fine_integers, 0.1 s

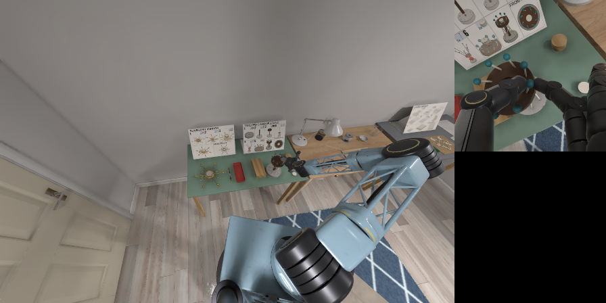R 771 -131 998, 69 10 -71, -13 -95 -27, 7, tips 0 -17 175, 30 101 174, 0 13 177, -30 98 175. Base. Camera 13 217 2012, 60 11 -79, 18 -98 0
77062,-13086,99778,-27144,3283,-10780,728,0,-1742,17499,3034,10119,17443,0,1317,17719,-3034,9805,17534,0,0,0

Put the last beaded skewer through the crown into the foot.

76958,-12915,99255,-27147,3281,-10781,0,0,-583,17027,3034,10704,16991,0,-556,16920,-3034,9769,17552,1,0,-4
